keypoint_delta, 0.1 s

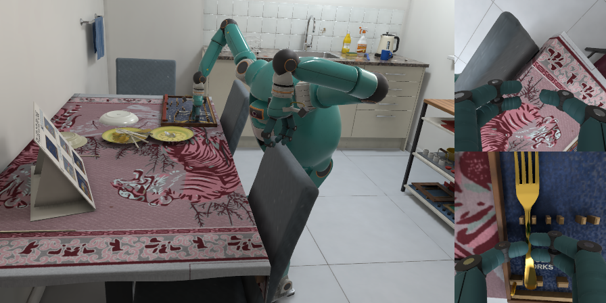R -133 670 2022, -5 100 -7, -17 6 98, 1, tips 0 -11 129, 12 7 130, -12 8 130. L 166 401 1034, 0 100 0, -68 0 -73, 21, tips 0 20 130, 12 -18 130, -12 -18 130. Base. Camera 690, 2 38 92, 100 -6 0

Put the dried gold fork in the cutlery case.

R499501500502500496500501505t500498500i500502500m500502500 L500500500496500497502500504t500501500i500500500m500500500 B500500500
